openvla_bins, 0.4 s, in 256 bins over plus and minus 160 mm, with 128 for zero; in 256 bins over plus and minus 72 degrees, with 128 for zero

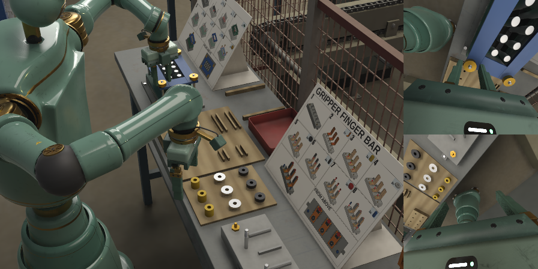R -36 100 1220, 2 80 61, -26 59 -77, 110. L -132 -182 1747, 3 80 60, 86 -33 40, 37. Base. Camera 1041, -2 -79 -61

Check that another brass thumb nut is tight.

128 128 128 128 128 128 255 135 95 144 127 88 98 97 128 128 128
